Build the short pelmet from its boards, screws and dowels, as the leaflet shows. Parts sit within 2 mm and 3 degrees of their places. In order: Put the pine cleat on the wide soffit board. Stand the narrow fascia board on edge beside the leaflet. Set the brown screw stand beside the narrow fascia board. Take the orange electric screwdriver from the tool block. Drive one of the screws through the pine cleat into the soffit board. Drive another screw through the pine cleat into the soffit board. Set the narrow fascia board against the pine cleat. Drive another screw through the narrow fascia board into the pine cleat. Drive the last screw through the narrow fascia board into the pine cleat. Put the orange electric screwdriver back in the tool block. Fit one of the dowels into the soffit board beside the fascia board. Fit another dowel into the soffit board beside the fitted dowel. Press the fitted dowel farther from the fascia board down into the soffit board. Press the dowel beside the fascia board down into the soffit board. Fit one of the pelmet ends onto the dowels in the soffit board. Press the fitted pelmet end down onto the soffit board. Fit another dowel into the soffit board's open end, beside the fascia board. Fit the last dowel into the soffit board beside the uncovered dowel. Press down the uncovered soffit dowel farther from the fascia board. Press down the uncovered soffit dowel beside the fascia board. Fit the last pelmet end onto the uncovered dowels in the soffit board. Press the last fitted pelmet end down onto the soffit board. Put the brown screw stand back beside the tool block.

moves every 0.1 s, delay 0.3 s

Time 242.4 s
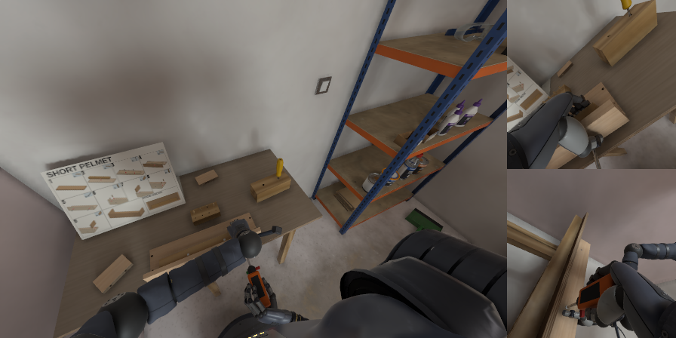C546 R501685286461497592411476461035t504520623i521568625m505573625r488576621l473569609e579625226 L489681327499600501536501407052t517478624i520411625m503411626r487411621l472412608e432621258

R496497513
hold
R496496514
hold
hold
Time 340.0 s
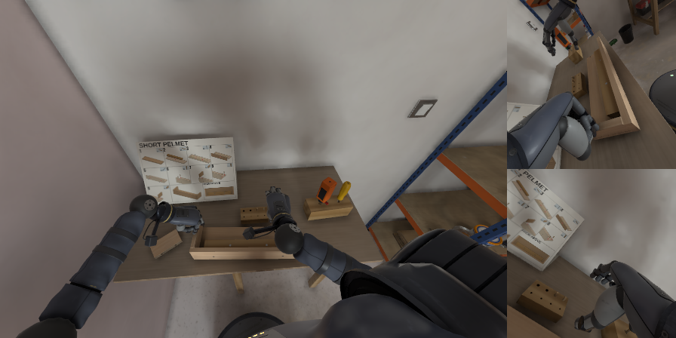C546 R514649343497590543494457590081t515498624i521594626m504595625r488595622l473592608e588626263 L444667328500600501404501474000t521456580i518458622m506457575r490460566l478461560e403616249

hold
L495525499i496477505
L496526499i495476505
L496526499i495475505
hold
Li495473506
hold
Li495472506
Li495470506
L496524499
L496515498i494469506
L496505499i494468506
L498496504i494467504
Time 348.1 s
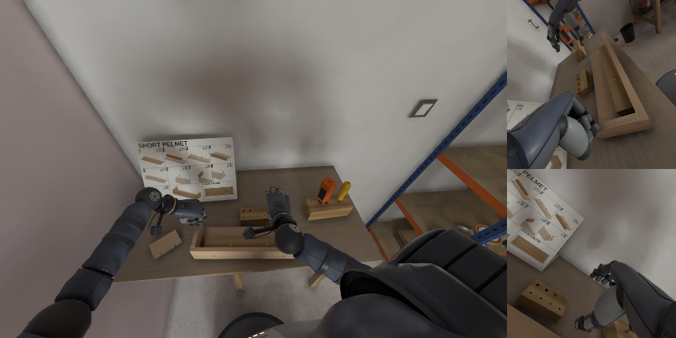C546 R514649343497590543494457590081t515498624i521594626m504595625r488595622l473592608e588626263 L444668336500600501404501474000t521456581i519460621m506457575r490460566l478461560e407614256

Ri497505498m502475459r502466450l506453454 Li497481505
Rr501489468l502478456 Li496480505
Rr501499488 Li496477505
Rm500499497r500500498l500501493 Li496477505
Rr500500498l501500498 Li496477505
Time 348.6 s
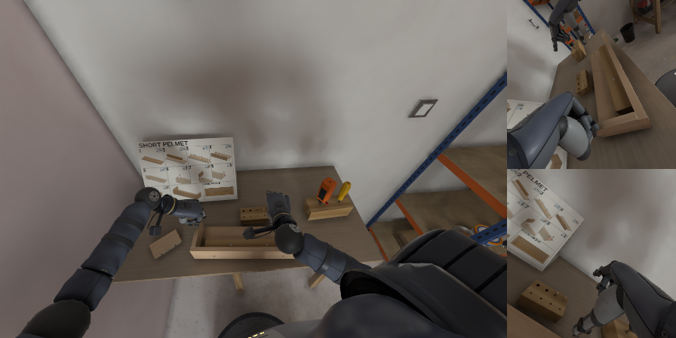C546 R514649343497590543494457590070t515488623i515602625m506545581r490540575l479537577e588626263 L444667336500600501404501474000t521456580i518458623m506457575r490460566l478461560e407614256

Rm500500499r500500498l501500498 Li496476505
Rr500500498
Rr500500498l500500498 Li496475505
Rr500500498 Li496477505
hold
Rl500501499 Li496477505
Li496476505
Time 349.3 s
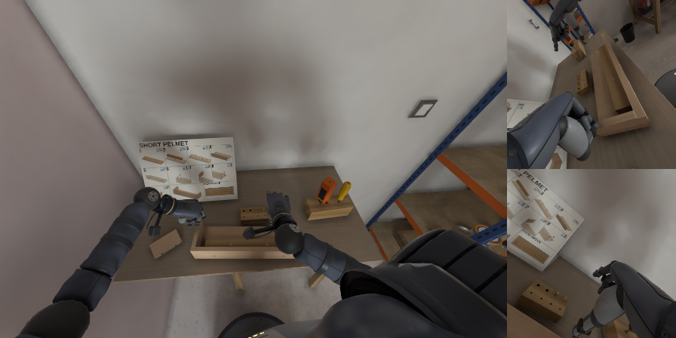C546 R514649343497590543494457590070t515488623i515602625m506544574r490540566l479538560e588626263 L443667336501600501404501474000t521456581i518456623m506457575r490460566l478461560e407614256

Li496475505
Li496474505
hold
Li496473505
hold
Li495472505
hold
Li495471505
Rt500508501i500496500 L497522498i495471505
R498504506498496499500t500515501i500488500 L497516498i495470505
R498506509497492498500t500515499 L498509498i495470505
R498508511496489497500t500512494 L500501499i495472504
R499510511495485496500t500512487i499493489 L502492500
R500510511494483496500t501511484i501489482 L503479501i497482502e492494500
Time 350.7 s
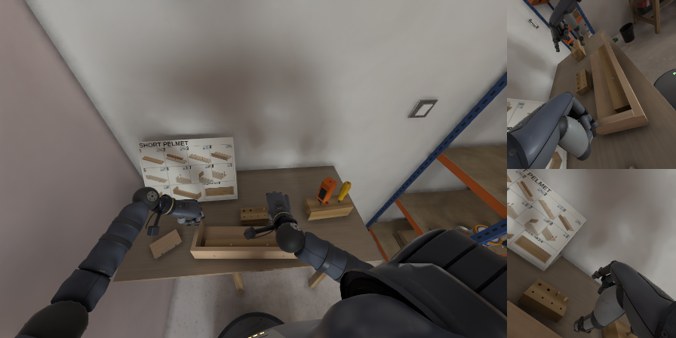C546 R514650344496592540486460590048t515503624i515590626m506544574r490540566l479539560e591624265 L443666334500600500404500474000t522456581i516445627m506457575r490460566l478461560e407614255

R500509510494483496500t501511488i501490484 L500468501500498500500i502512498e488490501
R498509509494483496500t501512493i501491491 L494471502500491500500i503522497
R497510509494483496500i501490498 L488479505500485500500i503523496
R497510510494483496500t501511499i501488500 L486486508500482500500i502512497
R498510510494483496500t500500499i500498499 L486488509500482500500i501505499
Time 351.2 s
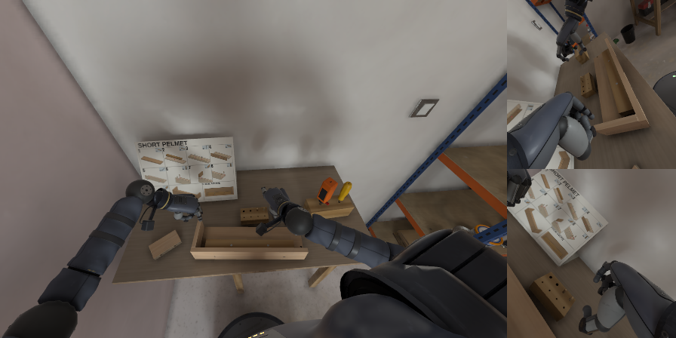C546 R513655348493595529458471586026t516519607i516577608m506544574r490540566l479539560e600614278 L442655334499600500405499468000t522456581i515439627m506457575r490460566l478461560e401611253

R499510510494483496500t501509497i502492496m500500498r500501498l500500498 L487489508500482500500i500502499
R499510510494483496500t500499500i500497500m500500501r500501500l501500500 L488489508500481500500i500499500
R498510510494483496500t500500501m500500501 L487489508500481500500
R497510509493483496500t500499502m500500501r500500501l500500501 L486489508500482500500i500501500
R497510509493483496500t501505499i501494498m500500499r500500499l500500499 L486489508501482500500i500502500
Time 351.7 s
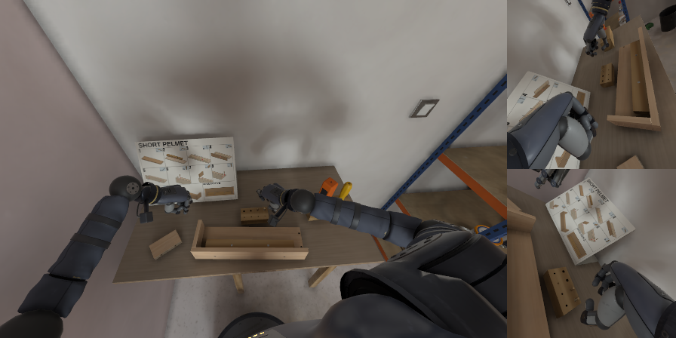C546 R512661353494599516430484570009t517530605i518564606m506544573r490541565l479539559e603602294 L435648339500600500422499437000t522456581i517453624m506457575r490460566l478461560e398611250

R498510510494483497500t502515494i503485493m500500497r500500497l500500498 L486489508501482500500i500501500
R498512509494483497500t500502499i500498499m499500500r500499500l501500500 L487489508500482500500i500499500
R498515508495485497500t500497502i499505503m500500501l500500501 L487488508500481500500
R498519504497491498500i498509504r500500502 L487488508500481500500
R499520501499496499500 L486489508500482500500
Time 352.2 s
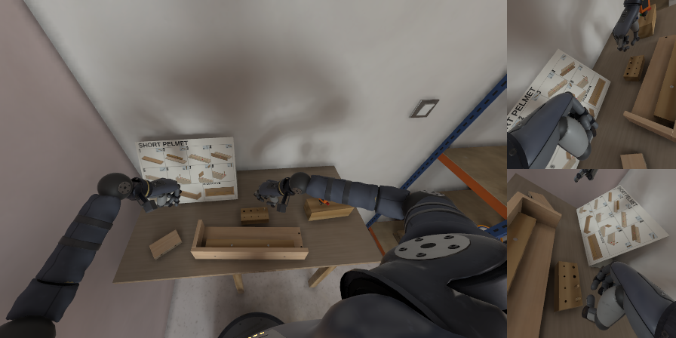C546 R511667358499600502409498542000t518536604i519557605m506543573r490540565l479539559e599595307 L426641344500600500452500412000t522456581i517453624m506457575r490460566l478461560e397610248

R499513499 L487489508500483500500i500498501
R500505499 L489489507500483500500
L492491505500487500500
L494495504500491501500
L496498502500495501500
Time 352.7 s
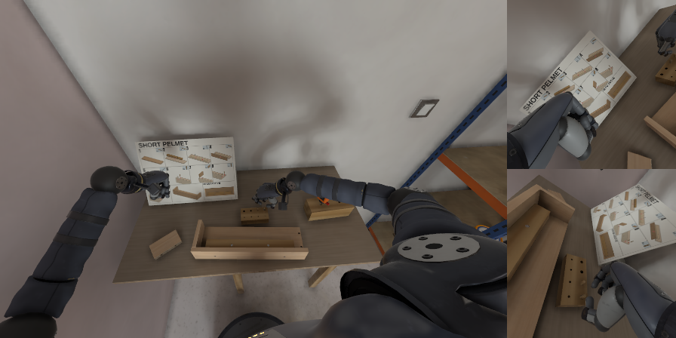C546 R511674359500600500407500536008t518530607i518564608m506543574r490540566l479539560e594598309 L419635348501600500484500401000t521456581i518452624m506457575r490460566l478461560e398610250

hold
hold
hold
hold
L500500500
R500503500
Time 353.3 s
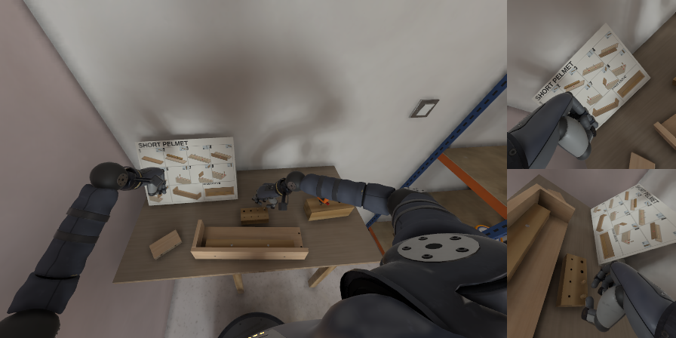C546 R511674359500600500407500537008t518530607i518564608m506543574r490540566l479539560e594598309 L418634349500600500490500401000t522456581i518452625m506457575r490460566l478461560e398610251

R500508500
R500511499500501500500
R500511499
R500510500
R500509500
R500507500
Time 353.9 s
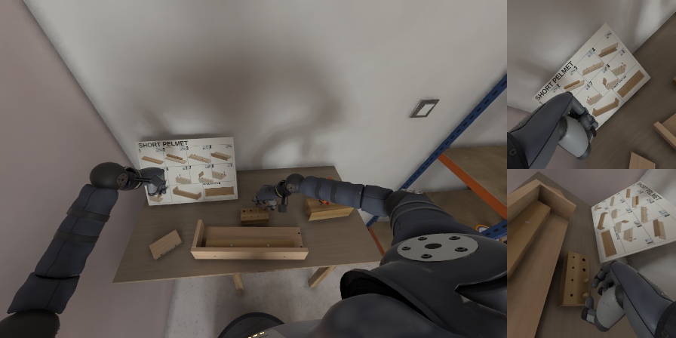C546 R511678359500600500407500537008t518530607i518564608m506543574r490540566l479539560e593599309 L418634349500600500490500401000t522456581i518452625m506457575r490460566l478461560e398609251

R500503500
hold
hold
hold
hold
Rt500504500i501496500
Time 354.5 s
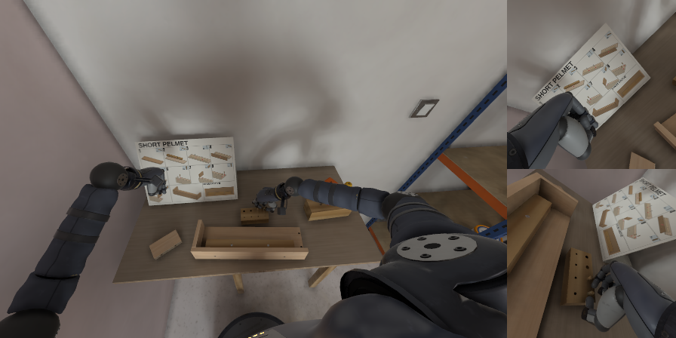C546 R511681359500600500407500537008t518530607i518564608m506543574r490540566l479539560e592601309 L418634349500600500490500401000t522456581i518452625m506457575r490460566l478461560e398609251

Rt500505500i501495500
hold
Ri500495500
Ri500495500
Rt499501499i500495500
Rt500502500i501495500
Rt500500499i500499499
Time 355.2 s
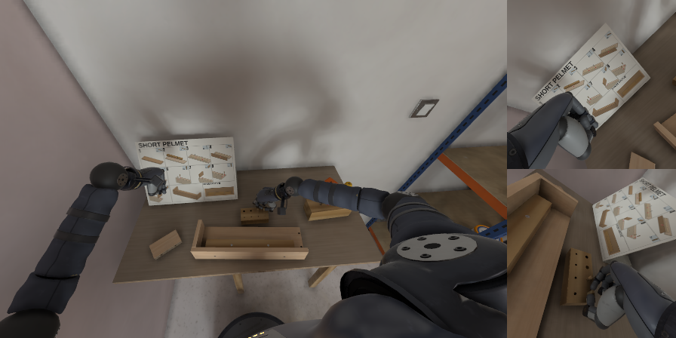C546 R511681359500600500407500537000t518535607i518557608m506543574r490540566l479539560e592601309 L418634349500600500490500401000t522456581i518452625m506457575r490460566l478461560e398609251

Rt501502498i501498498m500500498r500500497l500500498
Rm500500497l501500497
Rt501504498i501496498m500500497r500500497
Rt500504499m500500497r500500497l501501497
Rm500500497r500500497
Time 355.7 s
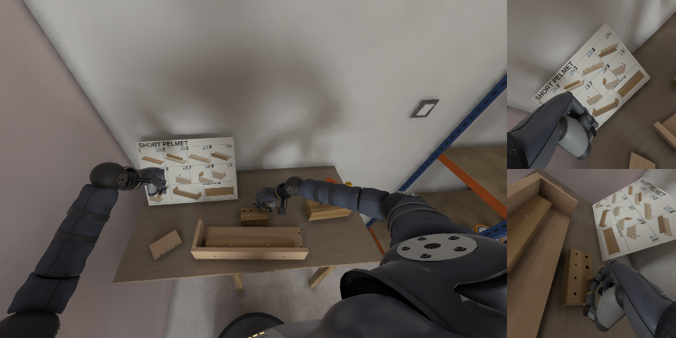C546 R511681359500600500407500537000t518535606i519555607m506543572r490540564l479539557e592601309 L418634349500600500490500401000t522456581i518452625m506457575r490460566l478461560e398609251

Ri500497499m500500497r500500497l500500498
Rm500500497r500500497l500500498
Rm500500497l500500498
hold
Rm500501498r500501499l500501499
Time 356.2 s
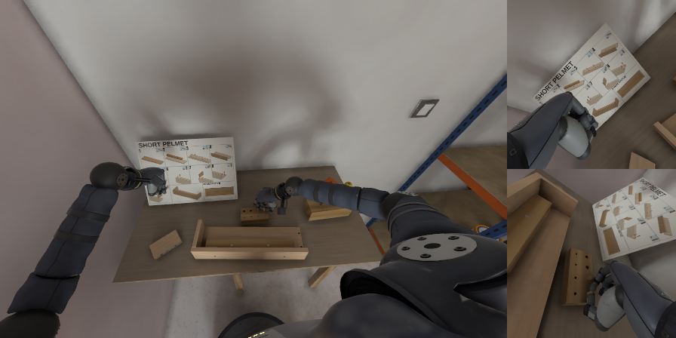C546 R511681359500600500407500537000t518536606i519555608m506544568r490540560l479540554e592601309 L418634349500600500490500401000t522456581i518452625m506457575r490460566l478461560e398609251

R499500499
hold
Rm500500499r499501499
hold
hold
R500496500
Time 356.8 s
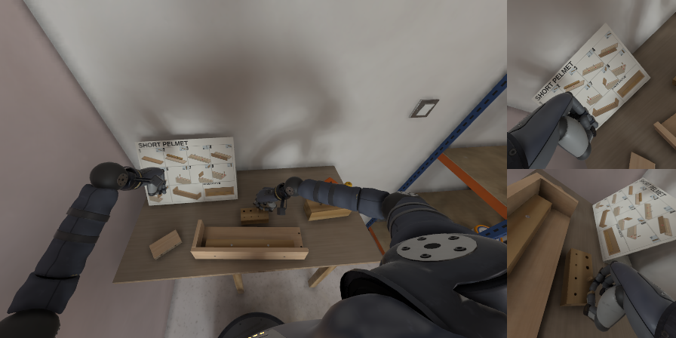C546 R511681359500600500407500537000t518536606i519555608m506545565r490541558l478541553e592601309 L418634349500600500490500401000t522456581i518452625m506457575r490460566l478461560e398609251

R500492500
R500491500
R500491500
R500487500
R502482499
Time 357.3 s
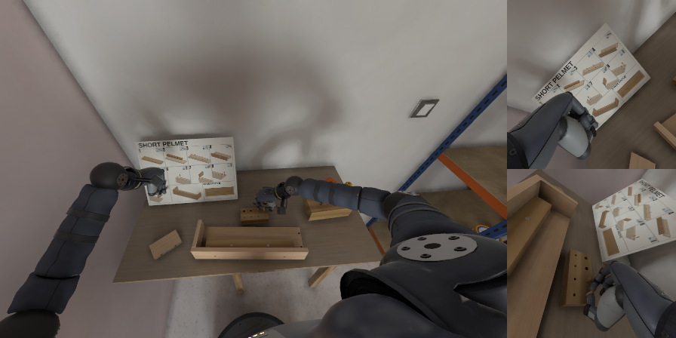C546 R511679359500600500407500537000t518536606i519555608m507544564r490542558l478541552e593600309 L418634349500600500490500401000t522456581i518452625m506457575r490460566l478461560e398609251

R511478495500501500500
R522476491500503500500
R532480482500505501500e533471487
R536486475500507502500
R536493468500509501500
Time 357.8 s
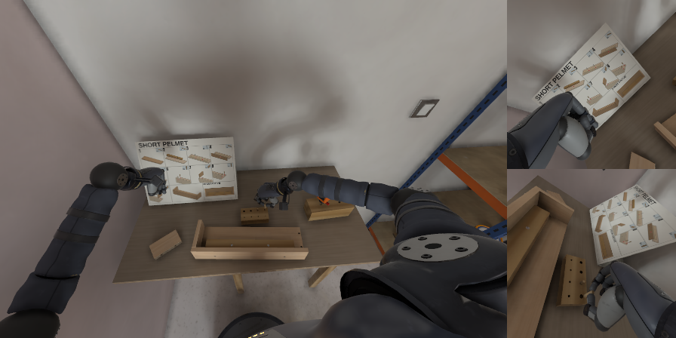C546 R514669357500600500408500539000t518536606i519555608m507544564r490542558l478541552e601593307 L418634349500600500490500401000t522456581i518452625m506457575r490460566l478461560e398609251

R534498464501511501500
R532500464501511502500
R530501464500511502500
R526502468500510501500
R522504471501508501500
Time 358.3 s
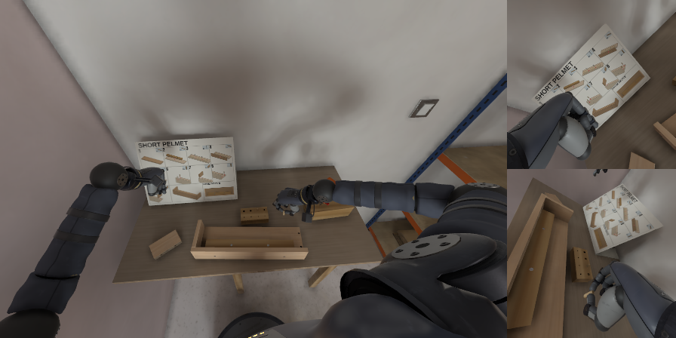C546 R533664342498600502415497553000t518536606i519555608m507544564r490542558l478541552e617576295 L418634349500600500490500401000t522456581i518452625m506457575r490460566l478461560e398609251

R519507473501508501500
R513518474500508501500
R506529477500508501500
R502530486500506500500
R501524495500502500500
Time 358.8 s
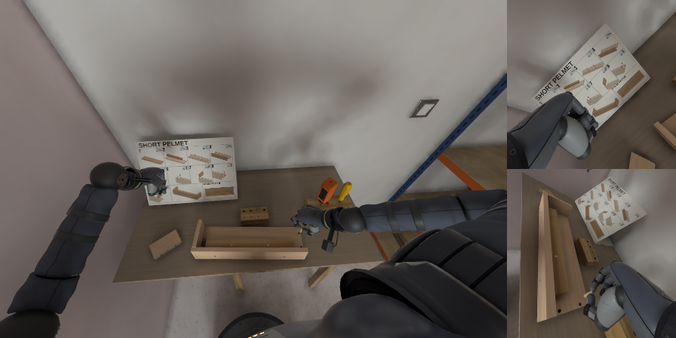C546 R545667325496600504426494567000t518536606i519555608m507544564r490542558l478541552e623569287 L418634349500600500490500401000t522456581i518452625m506457575r490460566l478461560e398609251

R500513500
hold
hold
R500500499
hold
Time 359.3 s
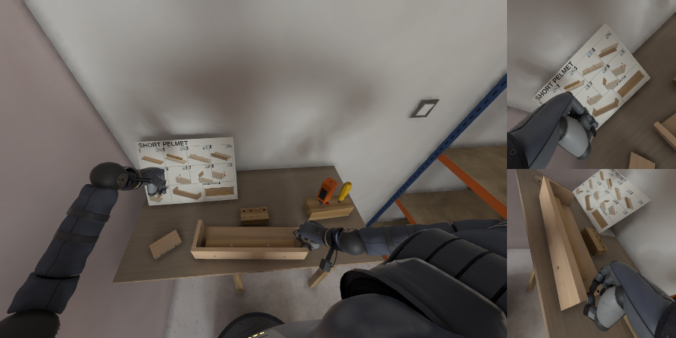C546 R546678320495600504430493571000t518536606i519555608m507544564r490542558l478541552e623579281 L418634349500600500490500401000t522456581i518452625m506457575r490460566l478461560e398609251

hold
R500504500501500501500
R501507500502500501500
R502507500502500501500t502503499r500501500
R501506499
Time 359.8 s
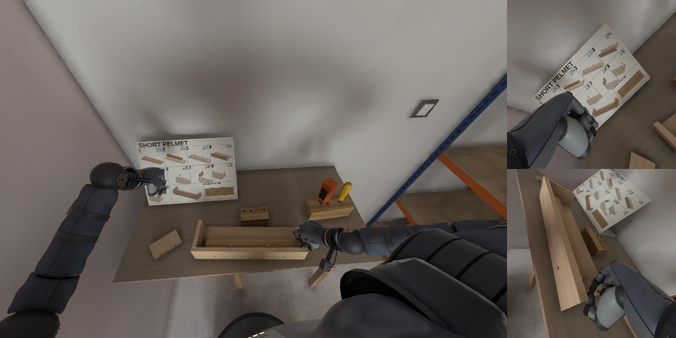C546 R546679320495600505430493571000t518536606i519555608m507544564r490542558l478541552e623580280 L418634349500600500490500401000t522456581i518452625m506457575r490460566l478461560e398609251

R500505499
R500503501
R500502501
R499501501
R499500500
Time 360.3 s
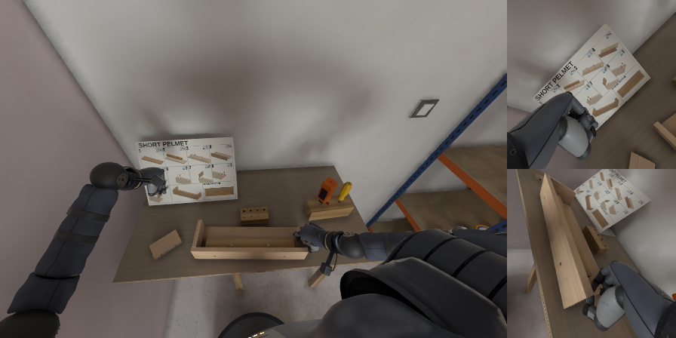C546 R546682320494600507430491571000t519536606i519554608m507544564r490542558l478541553e622584277 L418634349500600500490500401000t522456581i518452625m506457575r490460566l478461560e398609251

R500500498
hold
R501500499
R501500500
R501500501
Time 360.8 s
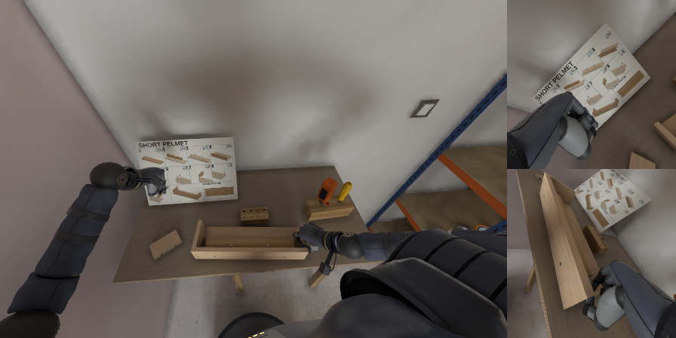C546 R546683320494600507430491571000t519536606i519554608m507544564r490542558l478541553e622584277 L418634349500600500490500401000t522456581i518452625m506457575r490460566l478461560e398609251

R500500501
R499501500
hold
R500502500
hold
